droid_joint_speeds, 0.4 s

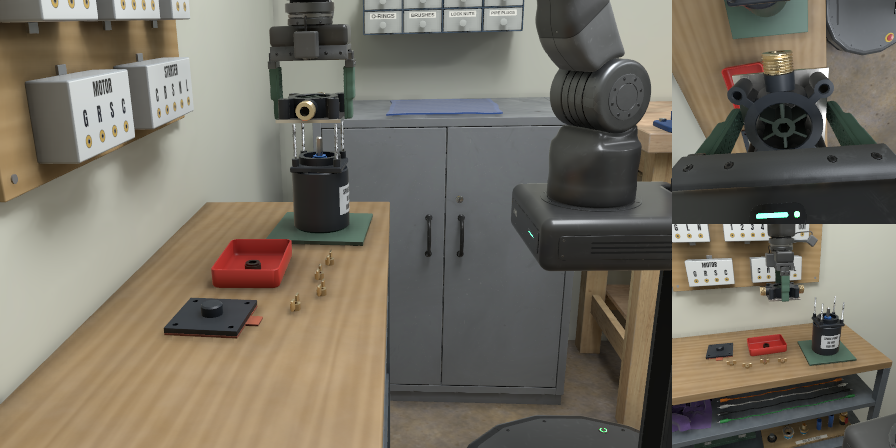R joints -26 29 82 0 69 -59, 525 155 241, 0 0 -100, -100 10 0, 94. Torso joints 458. Camera 439 1136 370, 6 -95 -30, -100 -5 -3

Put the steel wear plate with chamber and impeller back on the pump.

[0.45, -0.09, 0.10, 0.00, -0.01, -0.45, 0.24, 0.000]
